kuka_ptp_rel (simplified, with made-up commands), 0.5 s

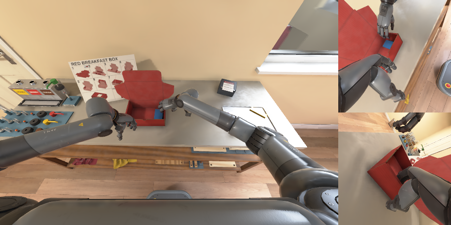R joints 43 31 -55 85 67 -44 -53, 620 8 61, 38 6 -93, -3 100 5, 50, tips 17 14 124, 27 80 125, 6 81 125, -16 80 121. L joints 20 79 -45 137 53 -64 35, 419 215 128, -26 15 -95, -83 47 31, 69, tips 17 -4 124, 27 -90 125, 6 -90 125, -16 -90 121. Torso joints 721. Base. Head 0 52. Camera 125 1 669, 62 0 -79, 0 -100 0

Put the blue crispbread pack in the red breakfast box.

R: PTP_REL {A1 -4.20, A2 8.35, A3 3.91, A4 4.57, A5 5.92, A6 -0.70, A7 -5.28}
R: GRIP(48.0)
R: SET_thumb({thumb_x 0.0, thumb_y -0.4, thumb_z 0.0})
R: SET_index({index_x -0.3, index_y -0.7, index_z 0.1})
R: SET_middle({middle_x 0.0, middle_y -2.5, middle_z 0.0})
R: SET_ring({ring_x 0.2, ring_y -1.1, ring_z 0.0})
L: GRIP(69.3)
